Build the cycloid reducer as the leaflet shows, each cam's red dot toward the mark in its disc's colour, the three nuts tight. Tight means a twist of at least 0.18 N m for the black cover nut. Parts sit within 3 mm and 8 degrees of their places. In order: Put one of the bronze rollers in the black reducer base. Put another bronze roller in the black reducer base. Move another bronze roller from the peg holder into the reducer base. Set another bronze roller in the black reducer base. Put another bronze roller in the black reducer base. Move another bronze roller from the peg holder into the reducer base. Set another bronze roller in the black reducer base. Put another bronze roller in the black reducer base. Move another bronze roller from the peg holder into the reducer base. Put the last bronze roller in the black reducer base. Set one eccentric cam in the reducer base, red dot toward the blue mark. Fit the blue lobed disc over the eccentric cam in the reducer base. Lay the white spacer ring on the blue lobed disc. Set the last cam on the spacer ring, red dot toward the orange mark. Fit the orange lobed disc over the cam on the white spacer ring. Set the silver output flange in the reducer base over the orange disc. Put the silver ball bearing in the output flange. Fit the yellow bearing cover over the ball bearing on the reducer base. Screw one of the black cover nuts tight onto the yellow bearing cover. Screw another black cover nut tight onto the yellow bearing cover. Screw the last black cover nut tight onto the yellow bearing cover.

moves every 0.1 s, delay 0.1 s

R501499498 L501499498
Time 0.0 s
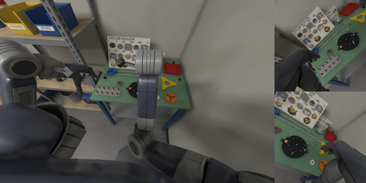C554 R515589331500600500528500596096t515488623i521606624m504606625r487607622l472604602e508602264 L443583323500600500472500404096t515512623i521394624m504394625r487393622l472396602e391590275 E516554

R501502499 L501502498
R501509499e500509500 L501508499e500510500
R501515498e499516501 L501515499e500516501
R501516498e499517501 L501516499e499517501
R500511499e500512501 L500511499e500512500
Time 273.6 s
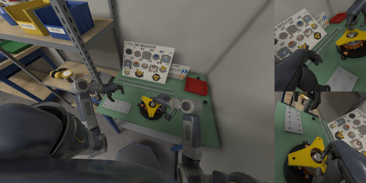C554 R535635321489599509439487578014t518527607i517567608m506544574r490540565l478539559e560631235 L470628334526597497430516430064t515493624i524414626m506414625r490460566l478461560e452631263 E516554

hold
hold
hold
Rt500499501i500501502m500500501
Rt500494508i500508510m499501511
Rt500481516i501523516m498514534
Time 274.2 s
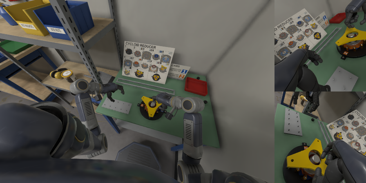C554 R535633321489599508438487578017t518525609i517570613m506543578r490540566l478539560e560631236 L470628334526597497430516430064t515493624i524414626m506414625r490460566l478461560e452631264 E516554

Rt499470516i503532513m499537546
R500499499t498471507i506526504m501557535
Rt498481500m502541516
Rt498491498i504504499m501525501
Rm500511499
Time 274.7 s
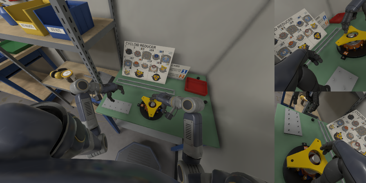C554 R535633321489599508438487578096t515489623i523605624m506600626r490540566l478539560e560631236 L470628334526597497430516430064t515493624i524414626m506414625r490460566l478461560e452631263 E516554

hold
R502498501499504499500t500509501i500487501m500490500
R504495506497513499500t500511501i500485501
R505493510495521498500t500513501m500489500
R507495513494527496500t500505500
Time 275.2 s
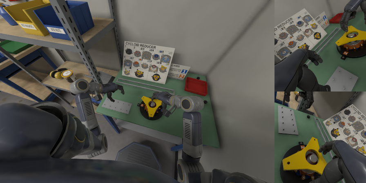C554 R537632323492600505453492588078t515499624i524591625m506594625r490540566l478539560e561631239 L470628334526597497430516430064t515493624i524414626m506414625r490460566l478461560e452631264 E516554

R508498514495528495500i500498500m500499500
R507501512496525496500t500507501i499496501m500496500r500500499l501500499
R504502507497517497500t500502500i499500500m500498500r500500501l501500500e504498511
R502501502499507499500t500505500i500498500m500498500r500500499
Rt500498500i500502500r500500501
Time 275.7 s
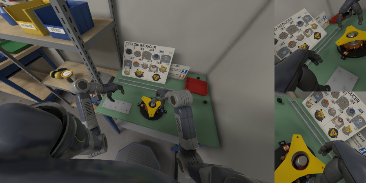C554 R540632328499600500488500599069t515505625i523589625m506590625r490540566l479539559e562630245 L470628334526597497430516430064t515493624i524414626m506414625r490460566l478461560e452631263 E516554

R500499499t500498500
hold
R499501500500497499500
R497504500500491499500
R496506501500487500500
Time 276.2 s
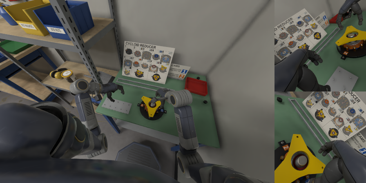C554 R540633329500600500482500598072t515503625i523590626m506590625r490540566l479539560e562630246 L470628334526597497430516430064t515493624i524414626m506414625r490460566l478461560e452631263 E516554

R496507501500486500500
R497508500500489500500
R499510499
R500510499
R500506499501500500500
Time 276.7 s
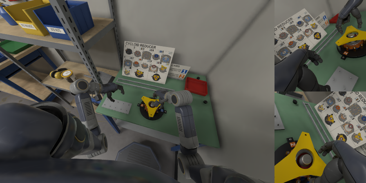C554 R538638329500600499467501595072t515503625i523590626m506590625r490540567l479539560e562630244 L470628334526597497430516430064t515493624i524414626m506414625r490460566l478461560e452631263 E516554

R500503499
hold
hold
Rt500503500i500497500m500496500
Rm500495500
Rt500503500i500497500m500495500
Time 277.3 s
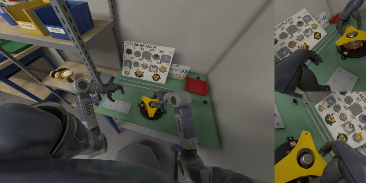C554 R538639329500600500467500594067t515505625i523588626m506587626r490540567l479539560e562630243 L470628334526597497430516430064t515493624i524414626m506414625r490460566l478461560e452631263 E516554

Rt500503500i500497500m500495500
Rt500503500i500497500m500495500
Rt500503500i500496500m500495500
Rt500503500i500496500m500495500
Rt500503500i500496500m500495500
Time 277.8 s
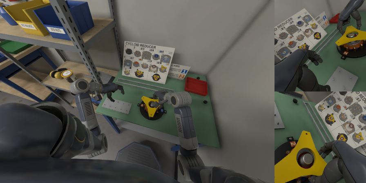C554 R538639329500600500467500594056t515509625i523583626m506579626r490540567l479539560e562630243 L470628334526597497430516430064t515493624i524414626m506414625r490460566l478461560e452631263 E516554

Rt500504500i500496500m500495500
Ri500495500m500495500
Rt500499500i501500500m500499500
Rt500507499i500497499m500497498r500500499l500500499
Rt501516498i500494499m500494498r500500497l500500497
Rt501522497i499491499m500491497
Rt502520497i499491499r500500497l501500497
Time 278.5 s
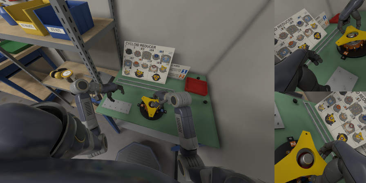C554 R538639329500600500467500594050t515512624i524580625m506575625r490540565l479539558e562630243 L470628334526597497430516430064t515493624i524414626m506414625r490460566l478461560e452631263 E516554

Rt502521497i499488499m500488498r500500497
Rr500500497l501501498
Rm500489497r500500497l500500498
hold
Rr500501497l500500498
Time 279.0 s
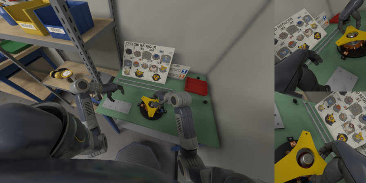C554 R538639329500600500467500594048t515513624i524579626m506573625r490540560l479539554e562630243 L470628334526597497430516430064t515493624i524414626m506414625r490460566l478461560e452631263 E516554

R502499498
R504499498
R505499499500501500500r500501498l500501499
R504500499
hold
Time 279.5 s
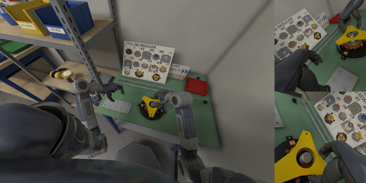C554 R540639329500600500468500595048t516513624i524579626m506573625r490541557l479540552e562630242 L470628334526597497430516430064t515493624i524414626m506414625r490460566l478461560e452631263 E516554

R501501498r499501499l500501499
R500503498
R500505499
hold
hold
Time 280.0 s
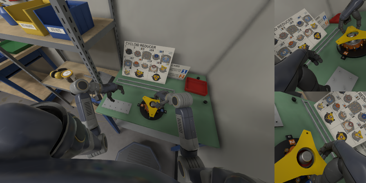C554 R540640329500600500468500595048t516513624i524579626m506573625r490542556l478541551e562631241 L470628334526597497430516430064t515493624i524414626m506414625r490460566l478461560e452631264 E516554

hold
hold
R500500499500503500500
R500500500500505500500
R499500501500505500500
R499500501500505500500
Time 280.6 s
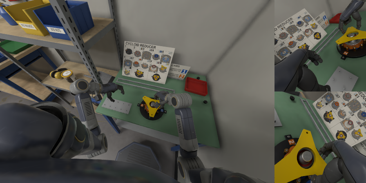C554 R540641330500600500473500596048t515513624i524579626m506573625r490542556l478541551e561631241 L470628334526597497430516430064t515493624i524414626m506414625r490460566l478461560e452631264 E516554

R500500501500505500500
R500502500500504500500
R500503500
R500504499500500500500
R500505498500499500500
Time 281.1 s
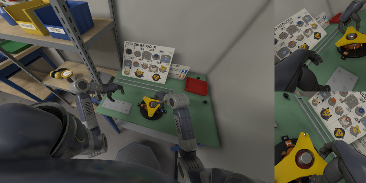C554 R540642330500600500478500598048t514513624i524577626m506573625r490542556l478541551e561631240 L470628334526597497430516430064t515493624i524414626m506414625r490460566l478461560e452631263 E516554

R500506498500499500500t504522496i499491498r500501500
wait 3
Rt501511499i500495500m500495499
Rt499500500i500500501m500499500
Rt500499500i500501500m500501500
Rt500498500i500502500m500503500
R500500499t500497500i500504500m500504500
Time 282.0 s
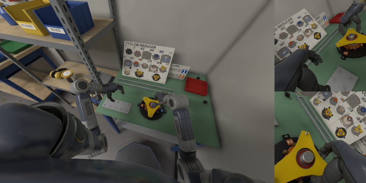C554 R540644330500600500477500597053t515510624i523580625m507576626r490543556l478541551e561631239 L470628334526597497430516430064t515493624i524414626m506414625r490460566l478461560e452631263 E516554

Rt500493500i500508500m500512500r500499502l500499501
Rm500511500r500500504l501497503
Rt500497500r500499504l501498505
Rr500498506
Rr500498505l500500502
